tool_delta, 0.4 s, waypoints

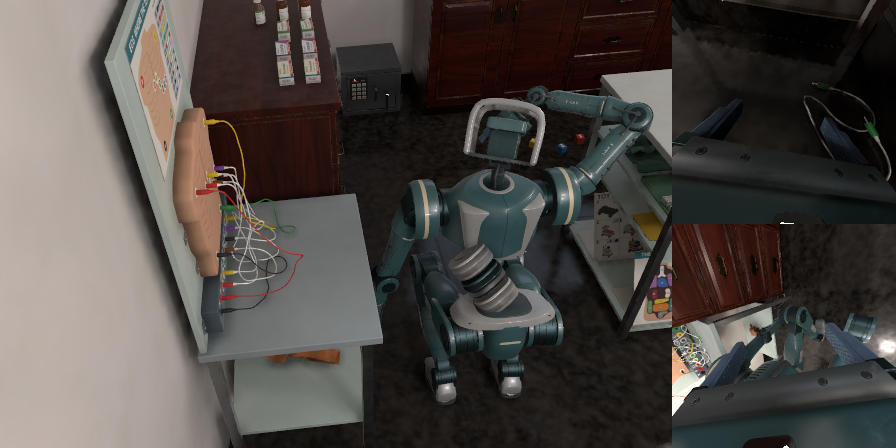R 484 1221 1699, -59 80 -10, 77 59 24, 110. L -128 1949 1346, -81 56 -19, -13 14 98, 110. Base. Camera 2028, -3 68 73, 100 4 0

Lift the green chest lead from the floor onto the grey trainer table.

R500500500 L500500500 B510504500
